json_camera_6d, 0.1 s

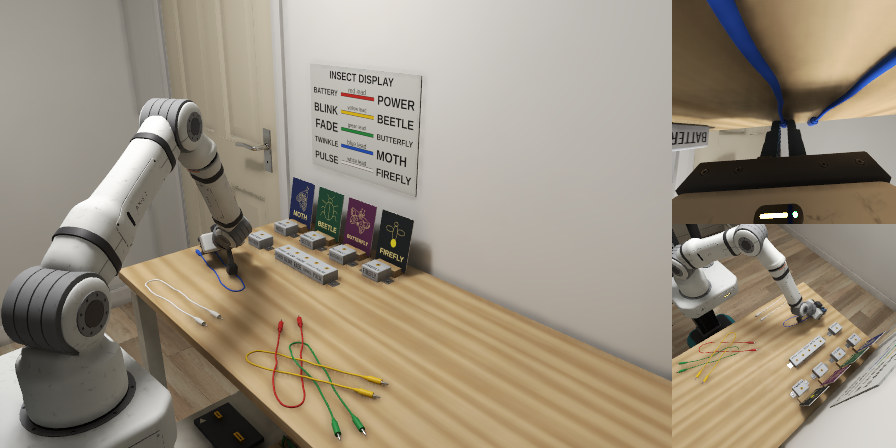R -346 66 1526, -43 23 87, -86 21 -47, 9. Base. Camera 1465, -1 -93 -37
{"arm": {"position": [-0.346, 0.066, 1.526], "rotation": [0.289, 0.951, -0.112, -0.857, 0.205, -0.472], "gripper": 0.009}, "base": [0.000, 0.000, 0.000]}

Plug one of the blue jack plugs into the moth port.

{"arm": {"position": [-0.346, 0.058, 1.523], "rotation": [0.290, 0.950, -0.114, -0.858, 0.205, -0.471], "gripper": 0.000}, "base": [0.000, 0.000, 0.000]}
